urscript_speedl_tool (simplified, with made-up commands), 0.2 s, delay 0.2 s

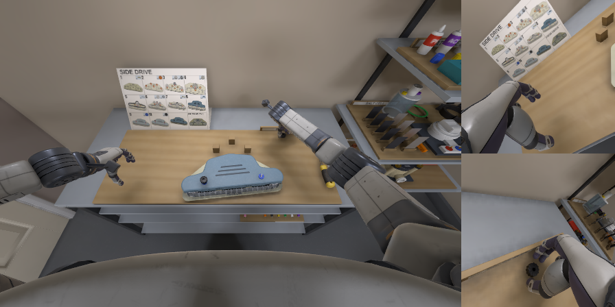R 270 635 580, 0 100 0, 82 0 57, 39, tips 15 20 124, 24 74 126, 6 74 125, -10 40 66, -22 39 59. L -372 521 298, 0 100 0, -1 0 -100, 77, tips 15 -1 124, 23 -92 126, 6 -93 125, -10 -40 66, -22 -39 60. Base. Head 0 54. Camera 674, 0 81 58, 100 0 0

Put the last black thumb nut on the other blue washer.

right: speedl(in_tool([0.000, 0.000, 0.000, 0.00, 0.00, 0.00]), a=5)
right: rq_move(150)
right: set_thumb([0.000, 0.000, 0.000])
right: set_index([0.000, 0.000, 0.000])
right: set_middle([0.000, 0.000, 0.000])
right: set_ring([0.000, 0.000, 0.000])
right: set_little([0.000, 0.000, 0.000])
left: speedl(in_tool([0.000, 0.000, 0.000, 0.00, 0.00, 0.00]), a=5)
left: rq_move(51)
left: set_thumb([0.000, 0.000, 0.000])
left: set_index([0.000, 0.000, 0.000])
left: set_middle([0.000, 0.000, 0.000])
left: set_ring([0.000, 0.000, 0.000])
left: set_little([0.000, 0.000, 0.000])
set_base([0.000, 0.000, 0.00])
set_head([0.00, 0.00])
